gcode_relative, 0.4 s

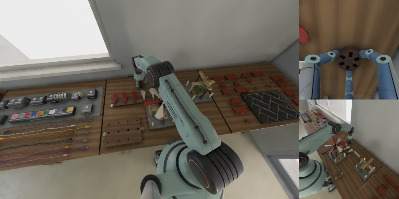R 648 201 23, 1 1 -100, 90 -43 0, 57, tips 0 -36 146, 31 18 146, -32 19 146. Base. Camera 35 200 754, 51 -7 -86, -15 -99 0

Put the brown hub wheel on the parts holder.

G91 G1 X-25.1 Y10.1 Z29.7 A0.0 B0.0 C0.2 S42.1
M100 (thumb) 0.0 -1.7 1.0
M100 (middle) -0.6 0.9 1.0
